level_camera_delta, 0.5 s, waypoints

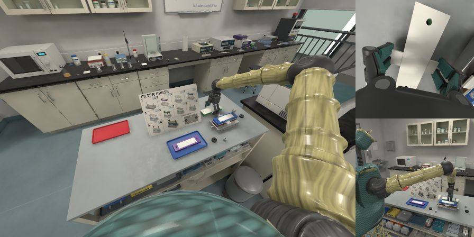R 291 657 791, 0 100 -1, 43 -1 -90, 99. Base. Head -14 44. Camera 686, 0 69 72, 100 0 0

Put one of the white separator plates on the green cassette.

R501502500500500500512 B500500500
